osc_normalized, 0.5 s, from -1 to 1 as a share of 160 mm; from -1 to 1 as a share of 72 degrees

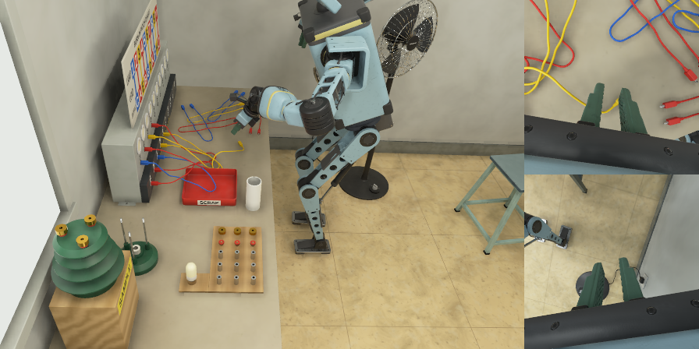R 108 -552 102, 22 12 -97, 49 -87 1, 22. L 428 273 96, 43 -23 -87, -46 -89 0, 22. Base. Camera 387 1773 1117, -4 -77 -64, -100 0 6

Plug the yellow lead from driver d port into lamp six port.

[0.000, 0.000, 0.000, 0.000, 0.000, 0.000, 0.61, -0.124, -0.032, -0.092, -0.002, 0.001, -0.017, 0.61, 0.000, 0.000, 0.000]
